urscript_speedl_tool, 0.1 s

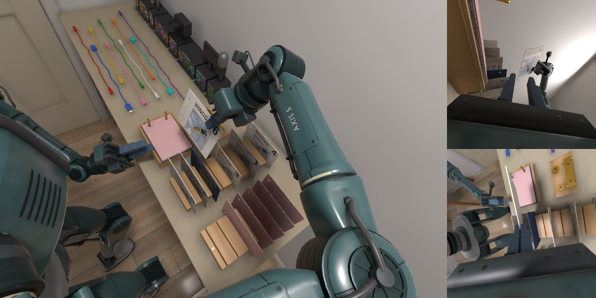R 31 417 324, -47 88 9, 77 36 53, 1. L -145 556 332, 89 -41 20, -36 -90 -23, 26. Base. Camera 665, 12 85 52, 99 -14 0

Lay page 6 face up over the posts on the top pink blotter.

speedl(in_tool([0.114, -0.127, 0.100, 0.65, 0.02, 0.22]), a=5) # right
rq_move(255) # right
speedl(in_tool([0.019, 0.069, 0.013, -0.64, -0.03, 0.27]), a=5) # left
rq_move(196) # left
set_base([0.000, 0.000, 0.00])
